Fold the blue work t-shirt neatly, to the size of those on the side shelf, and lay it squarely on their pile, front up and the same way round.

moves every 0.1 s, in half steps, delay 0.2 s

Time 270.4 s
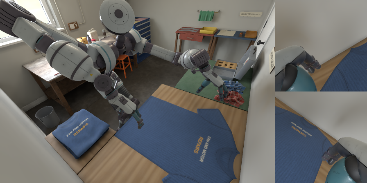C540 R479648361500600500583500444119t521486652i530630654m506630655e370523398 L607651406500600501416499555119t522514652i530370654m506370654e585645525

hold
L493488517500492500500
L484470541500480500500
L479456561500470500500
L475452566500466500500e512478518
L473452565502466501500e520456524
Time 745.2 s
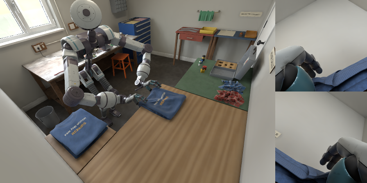C540 R498703444578531446525405482089t521503653i530613654m505613655e374650418 L532703489572531438477595520089t521496653i530387655m506387655e514656625

R485486510t501506500i500496500m500498499 L487488511t500496500i500503500m500502500
R487486509501500502500t500502500m500498500 L487486509501500502500t500499500i500501500m500501500
R492484506t500504500i500495500m500495500 L490482507t500496500i500504500m500504500
R495480503503500503500t500504500i500495500m500495500 L495480505503500503500t500496500i500505500m500505500e506484508
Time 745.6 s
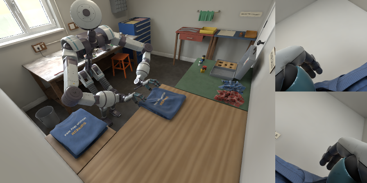C540 R496701446578531446526405482083t521507653i530609654m506611654e372649417 L530700491572531438477595520084t521494653i530389655m506388655e514655627

R498480501503500503500i500495500m500495500e496482493 L498482501503500503500m500505500e507482504
R500482500503500505500t500504500i500496500m500495500 L501482498503500503500t500496500i500505500m500505500
R502488499t499500500i500499500m501500500 L502486499503500505500t500496500i500504500m500505500
R502494499501500502500t500504500i500497500m500499500 Lt500499500i500501500m500501500
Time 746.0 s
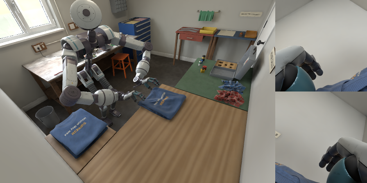C540 R495697446577534447528406480074t522510653i530604654m506605654e370646416 L529697492571534439474594522076t521490653i530394655m506394655e515652629

Rt500501500i500499500m500499500 Lt500495500i500504500m500502500
Rt500501500i500498500m500499500 Lt500499500i500501500
Rt500507500i500495500m500497500 Lt500496500i500503500m500502500
Rt500501500i500501500m500499500 Lt500501500i500499500m500501500
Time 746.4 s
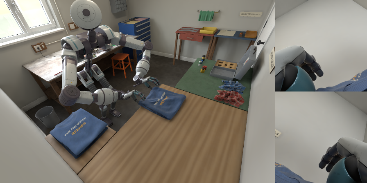C540 R495696446577536447529407479069t521513653i530601654m506603654e370644415 L529695492571536439473593523068t521486653i530398655m506397655e516651630

hold
Lt500501500
hold
hold
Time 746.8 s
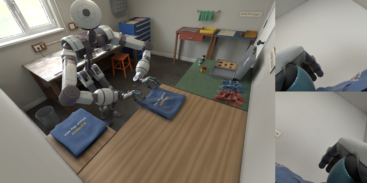C540 R495696446577536447529407480067t521514653i530602654m506602654e370644415 L529696492571536439473593523068t521486653i530398655m506398655e516651630

hold
R500494500501500502500t500502500i500497500m500498500 L501494498502500501500t500498500i500502500m500503500
R502488501i500498500m500499500 L501488498501500502500m500501500
R503484497503500503500t500507500i500496500m500498500 L503486497503500503500t500493500i500505500m500502500
R505488495503500505500t500502500i500498500m500497500 L505488497503500503500t500498500i500502500m500503500
R508490494503500505500t500504500i500495500m500495500 L510488494503500503500t500496500i500505500m500505500
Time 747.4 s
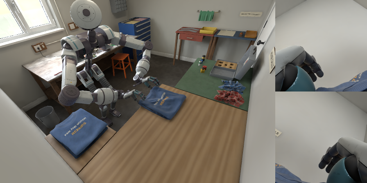C540 R495694446576537447530407479065t521515653i530600654m506601654e369644415 L529694491570537440472593524065t521485653i530400655m506400655e516650630

R509494496503498505500t500504500i500495500m500495500 L510492494503500505500t500496500i500505500m500505500
R510498494i500495500m500495500 L512496493503500505500t500496500i500505500m500506500
R511500491503500503500t500506500i500495500m500495500e507490498 L515502492503500503500t500493500i500505500m500506500
R513504489503500503500t501510500i500495500m500495500 L515506490t500489500i500505500m500506500
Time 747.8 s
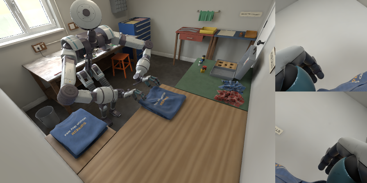C540 R496693445575541448534409477057t521518654i530595655m506596654e369642414 L530693491569541441469591527058t521484654i530406655m506405655e517649631

R513508489501500502500t501511500i500495500m500495500 L517508490502500501500t500491500i500502500m500501500e505494491
R513508489t501506500m500496500 L517508490500500500500t501493499i500503499m500502499
Rt501507499i500498500m500497500 Lt501488498i500506499m500504499
Rt501508499 Lt502482498i500509499m500506499
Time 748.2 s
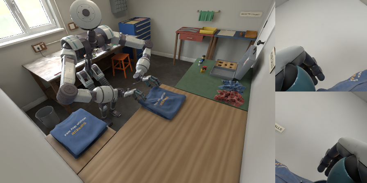C540 R497693445574545449537410475049t520520654i530588655m506589654e369640413 L531693490568545442466589529052t521483654i529410655m506410655e517647630

Li500507499m500504499
Lt502482498i500506499m500503499
Lt502482497i500504499m500503499
Lt502482498m500503500
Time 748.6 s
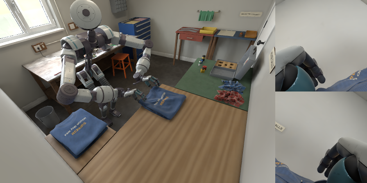C540 R497693445573545449537411474047t520520653i530587654m506587654e369640413 L531693490567546442465589530043t521481653i529419653m506416653e517647630

Lt502482498i500502500m500503500
Rt502506500i500498500m500499500
Rt502511499i500495499m500498499 Lt501491500i500490502m500494501
Rt502517498i500492499m500496499 Lt501489500
R510506488t502519497i500492498m500495499 L517500492t501487499
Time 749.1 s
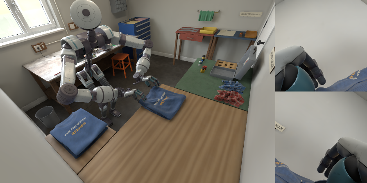C540 R497693445573545449537411474047t520519653i530587654m506587654e369640413 L530694490567546442465589530038t521480653i529423653m506420653e517647630

R504502493 L509502498t501484499
R499496498497500497500t502518497i500497499m500497499 L503498503t501482499
R498490499t501503500i500509502m500505501 L501492502t501482498
R495490503i500510502 L502484499t501482498
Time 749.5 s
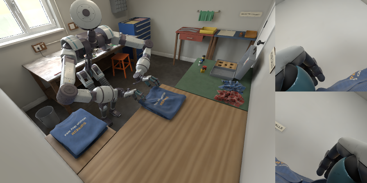C540 R496694445573545450537411474034t521526653i530578653m506582653e369640413 L530693490567546442465589530046t521480654i529413655m506413654e517647631

R500490500t499493502 L508484494
R507494496 L508494494t500503500
R510498493 L510498493t499509501
R510500493e508494500 L510500494
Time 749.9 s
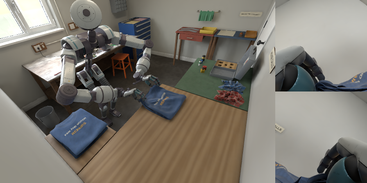C540 R496692445574544449536410475037t522529653i530586654m506586654e368640413 L531691490568544442467590529028t522462652i529413655m506413654e517647631

hold
Lt500502500
L500500500
hold
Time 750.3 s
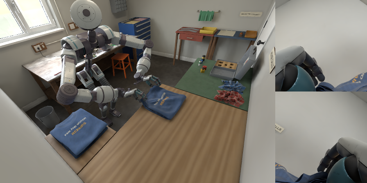C540 R498691444574544449536410475038t521529653i530587654m506587654e369639413 L533691489568544441467590529037t521470653i529413655m506413654e517647631

hold
Rt500504500i500497500m500497500 Lt500496500i500503500m500502501
Rt500506500i500496500m500496500 Lt500495500i500505500m500504501
Ri500496500m500496500 Lt500495500m500504500
Rt500505500i500496500m500496500 Lt500496500i500505500m500506500
Rt500504500i500496500m500496500 Lt500496500i500505500m500506500
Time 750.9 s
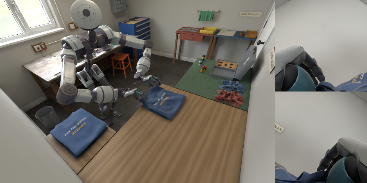C540 R498691444574544449536410475033t521532653i530585654m506584654e369639413 L533691489568544441467590528033t521468653i529415655m506415655e517647631

Rt500504500i500496500m500496500 Lt500496500i500505500
Rt500504500i500496500m500496500 Lt500496500i500505500m500506500
Rt500504500i500496500m500496500 Lt500496500i500505500m500506500
Rt500504500i500496500m500496500 Lt500495500i500505500m500506500
